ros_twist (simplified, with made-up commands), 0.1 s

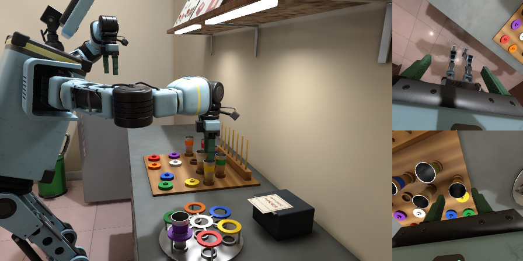R 460 -492 124, 1 0 -100, -44 -90 0, 58. L 347 115 364, 0 0 -100, 0 -100 0, 110. Base. Camera -129 -1251 456, 56 79 -26, 82 -57 1

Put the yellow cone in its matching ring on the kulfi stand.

right_twist: {linear: {x: -0.003, y: -0.007, z: -0.080}, angular: {x: 0.00, y: 0.00, z: 0.00}}
right_gripper: {position: 0.058}
left_twist: {linear: {x: 0.000, y: 0.000, z: 0.000}, angular: {x: 0.00, y: 0.00, z: 0.00}}
left_gripper: {position: 0.110}
cmd_vel: {linear: {x: 0.000, y: 0.000}, angular: {z: 0.00}}
